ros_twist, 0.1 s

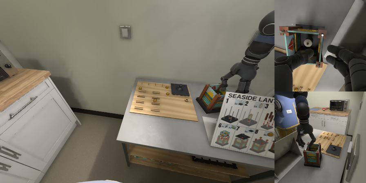R 747 -339 182, -4 0 -100, -88 -47 3, 33, tips 0 -29 177, 15 27 178, -15 27 178. Base. Camera 135 20 612, 70 24 -68, 32 -95 -1

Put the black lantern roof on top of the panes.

twist: {linear: {x: 0.092, y: 0.155, z: 0.109}, angular: {x: -0.08, y: -0.03, z: -0.18}}
gripper: {position: 0.038}
thumb: {thumb_x: 0.000, thumb_y: 0.000, thumb_z: 0.000}
index: {index_x: 0.000, index_y: 0.000, index_z: 0.000}
middle: {middle_x: 0.000, middle_y: 0.000, middle_z: 0.000}
cmd_vel: {linear: {x: 0.001, y: 0.001}, angular: {z: 0.01}}
